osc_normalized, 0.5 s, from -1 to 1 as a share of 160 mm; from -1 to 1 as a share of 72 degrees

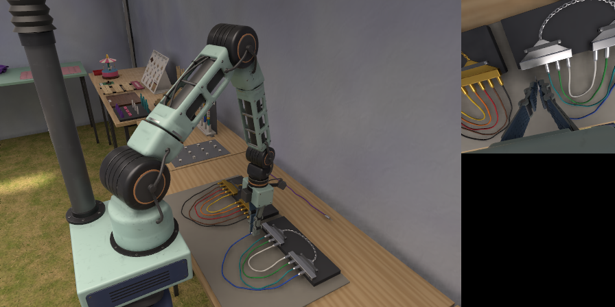R 402 135 49, -5 -1 -100, 1 -100 0, 8. Base. Camera -49 -586 791, 40 79 -47, 89 -46 -1

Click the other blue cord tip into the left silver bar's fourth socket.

[0.159, -0.038, -0.029, 0.001, 0.019, 0.000, 1.00, 0.000, 0.000, 0.000]
